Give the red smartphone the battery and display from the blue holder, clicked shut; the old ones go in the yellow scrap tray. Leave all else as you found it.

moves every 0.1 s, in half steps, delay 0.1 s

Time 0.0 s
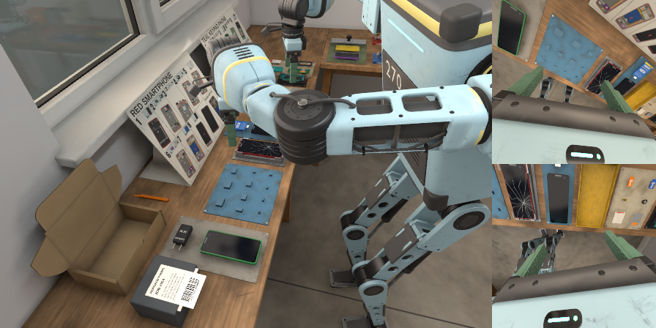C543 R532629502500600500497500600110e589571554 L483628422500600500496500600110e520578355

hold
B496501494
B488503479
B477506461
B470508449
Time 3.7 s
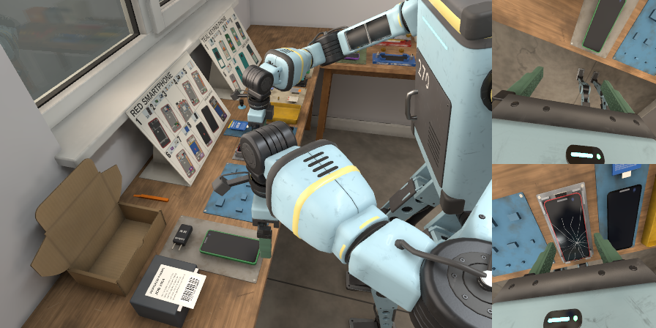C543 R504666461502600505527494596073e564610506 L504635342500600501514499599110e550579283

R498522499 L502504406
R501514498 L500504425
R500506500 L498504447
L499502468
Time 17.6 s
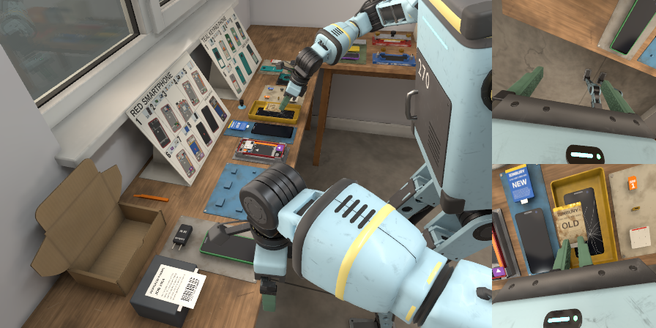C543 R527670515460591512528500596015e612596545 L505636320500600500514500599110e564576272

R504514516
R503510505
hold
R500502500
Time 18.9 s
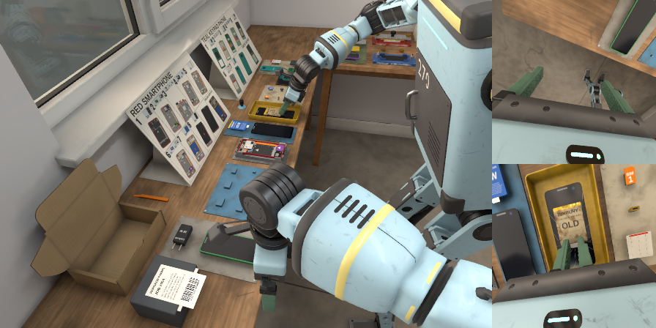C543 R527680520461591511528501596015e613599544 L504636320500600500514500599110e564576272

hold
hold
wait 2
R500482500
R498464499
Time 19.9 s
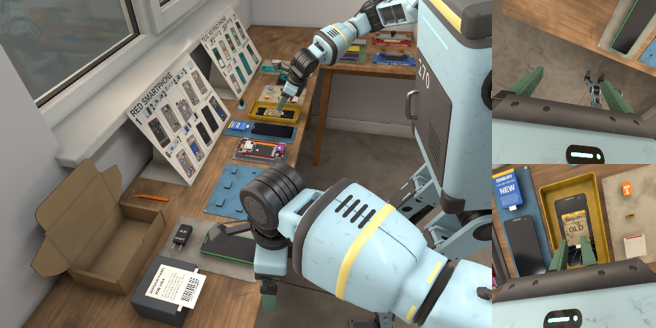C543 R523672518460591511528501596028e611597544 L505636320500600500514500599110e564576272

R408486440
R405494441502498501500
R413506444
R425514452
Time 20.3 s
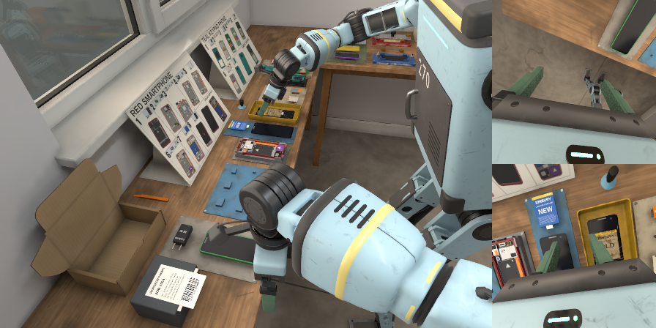C543 R502669504461591511527500596056e590607532 L504636320500600500514500599110e564576272

R447518467500500500500
R469520480
R486516491
R495512496
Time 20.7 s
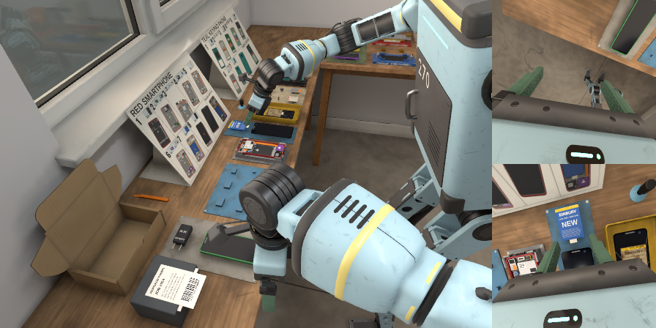C543 R492672498461592511528501596056e583610525 L504636320500600500514500599110e564576272

hold
hold
hold
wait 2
R499512502500500500468
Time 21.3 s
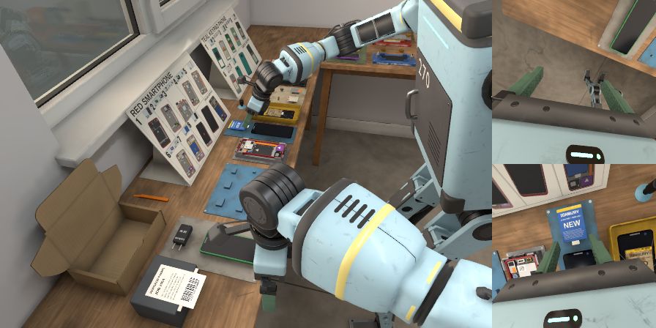C543 R492674497461591511528501596056e582610524 L504636320500600500514500599110e564576272

R497522503e495502496
R497524501503500499500
R497516501
R500512500
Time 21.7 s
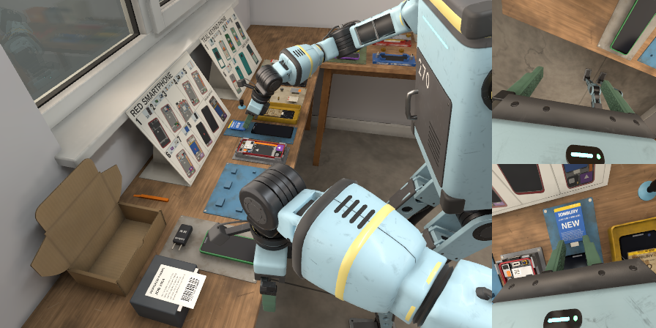C543 R491677498461591511528500596026e581611523 L505636320500600500514500599110e564576272

R499508502
hold
hold
R500502500500500500476
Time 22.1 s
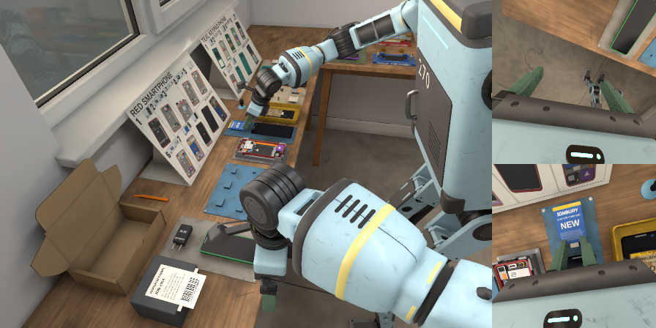C543 R491679498461591512528500596024e581611523 L505636320500600500514500599110e564576272

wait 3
R500500500
hold
hold
R500486500
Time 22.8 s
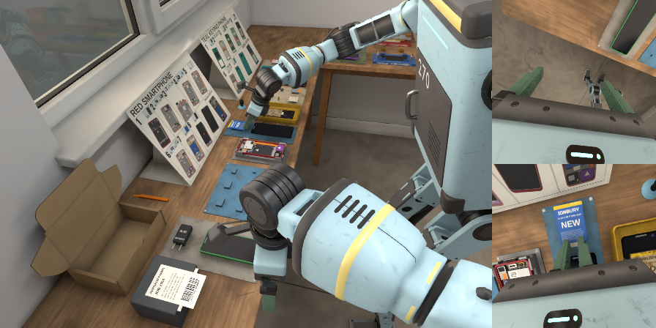C543 R491679498461591512528500596015e581612523 L504636320500600500514500599110e564576272

R503472497
R510462480
R521464460499500497500
R532468439
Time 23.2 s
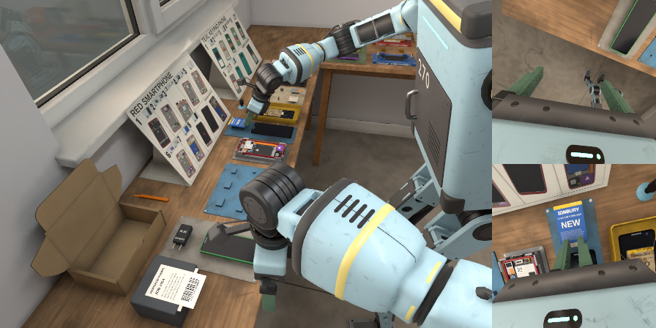C543 R492674496461591512527500596015e582610524 L504636320500600500514500599110e564576272

R541474423499500497500
R546484414499500496500
R546490412499500496500e487512481
R546498412499500496500
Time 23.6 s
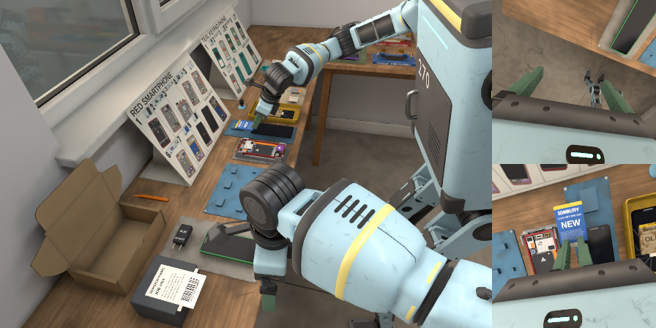C543 R501668481463592511527500596015e582612523 L504636320500600500514500599110e564576272

R545502416
R540510424499500497500
R533516439499500497500
R523518461499500497500
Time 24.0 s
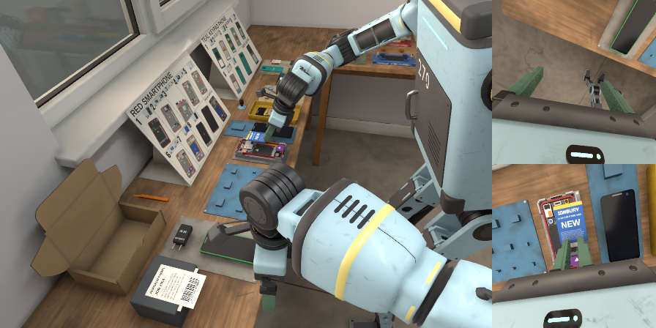C543 R511669463465593511528499596015e579616517 L504636320500600500514500599110e564576272

R511516478
R505514489
R502510494
R500506500
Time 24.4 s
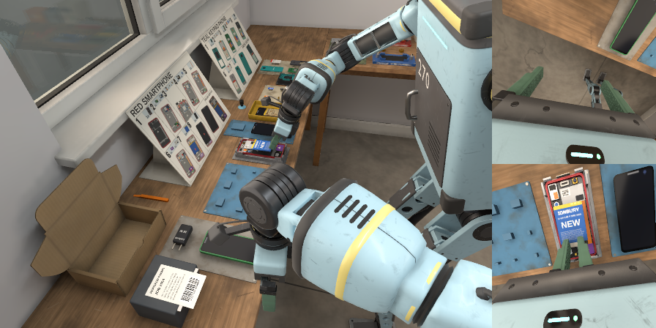C543 R514672457466594510528499596015e579620513 L504636320500600500514500599110e564576272

hold
hold
hold
hold
R499506497501498498500
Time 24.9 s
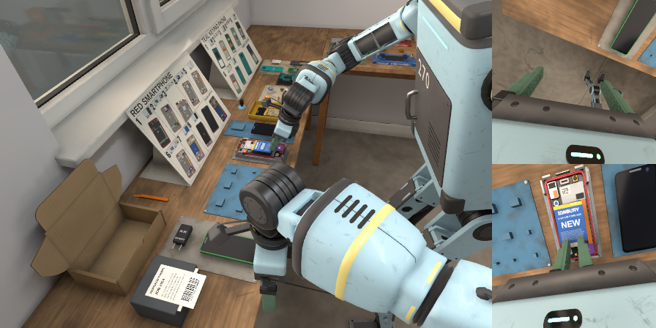C543 R514673457466594510528500596015e579620513 L504636320500600500514500599110e564576272

R499512497499496497500
R501514498
R502512501
R497508501
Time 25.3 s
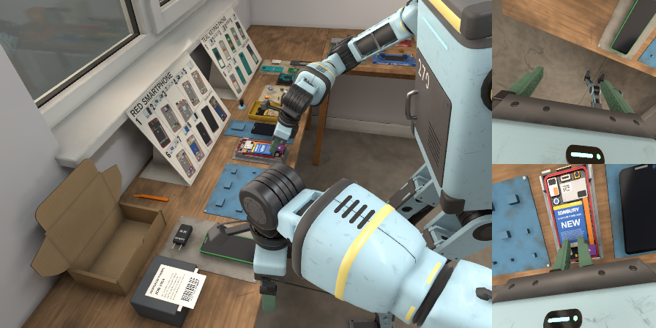C543 R514675457467594509526500597015e579620513 L504636320500600500514500599110e564576272

R496506501501500503500
R497504501503498505500
R500504500503498505500
R500504500501500504500
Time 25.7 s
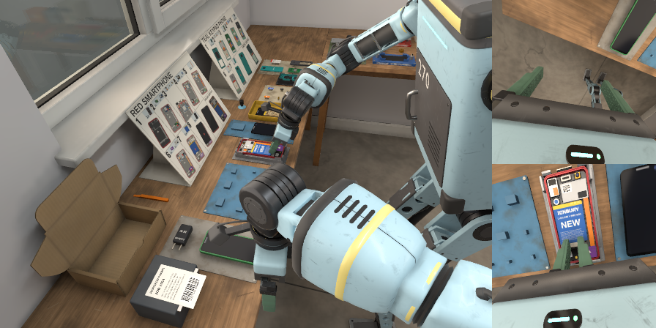C543 R513676457465593510525499597015e580621512 L504636320500600500514500599110e564576272

R502504501501500504510
R502502501501500503507
hold
hold
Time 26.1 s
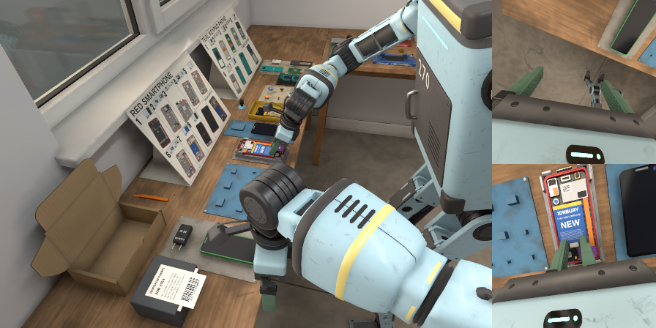C543 R514677457462592511525499597021e581621513 L505636320500600500514500599110e564576272

hold
hold
R500486500e494490505
R499472504500500500540e493484510
R500464521497500495540
